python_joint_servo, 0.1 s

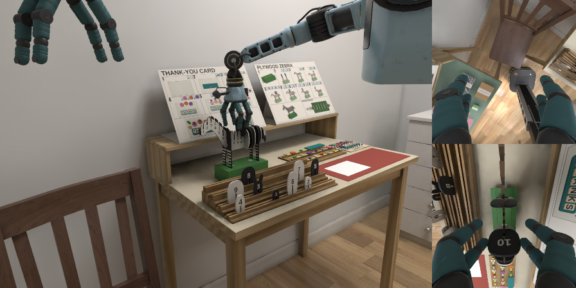R joints 89 52 -109 74 -85 71 -128, 539 -355 207, -1 0 -100, 87 -50 -1, 68, tips 19 -42 131, 19 42 131, -19 35 131, -19 -35 131. L joints 120 57 -107 89 -74 98 -59, 497 320 447, 0 0 -100, 0 -100 0, 112, tips 19 66 131, 19 -66 131, -19 -66 131, -19 66 131. Torso joints 849. Base. Camera 107 634 427, 45 -85 -26, -89 -45 -4
right.servo_j([1.559, 0.905, -1.906, 1.297, -1.479, 1.244, -2.242])
right.gripper.move(0.068)
right.move_thumb(0.019, -0.042, 0.131)
right.move_index(0.019, 0.042, 0.131)
right.move_middle(-0.019, 0.035, 0.131)
right.move_ring(-0.019, -0.035, 0.131)
left.servo_j([2.092, 0.995, -1.869, 1.560, -1.294, 1.718, -1.027])
left.gripper.move(0.112)
left.move_thumb(0.019, 0.066, 0.131)
left.move_index(0.019, -0.066, 0.131)
left.move_middle(-0.019, -0.066, 0.131)
left.move_ring(-0.019, 0.066, 0.131)
torso.move(0.849)
base.move(0.000, 0.000, 0.000)

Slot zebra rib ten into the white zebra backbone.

right.servo_j([1.544, 0.880, -1.950, 1.270, -1.462, 1.189, -2.249])
right.move_middle(-0.019, 0.027, 0.130)
right.move_ring(-0.019, -0.028, 0.130)
left.servo_j([2.092, 0.996, -1.869, 1.561, -1.295, 1.718, -1.027])
